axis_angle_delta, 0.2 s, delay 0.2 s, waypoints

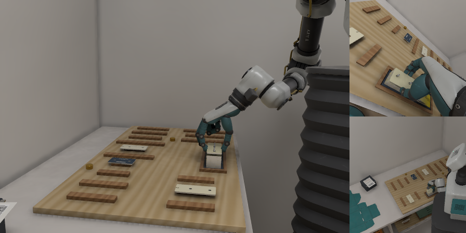R 193 -362 72, 1 -2 -100, 60 -80 2, 36, tips 15 20 124, 24 71 125, 6 72 125, -10 43 56, -22 42 51. Base. Camera 907 210 341, -68 -71 -20, -72 69 2

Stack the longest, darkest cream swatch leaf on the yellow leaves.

position: 0.0 0.0 -0.3; rotation: -0.14 0.08 0.99 0.5; gripper: 2.2; thumb: 0.2 2.4 -0.6; index: -0.1 -1.2 -0.3; middle: 0.0 -1.1 -0.3; ring: 0.0 -0.1 0.0; little: 0.1 0.0 0.1
base: -0.1 0.0 0.0
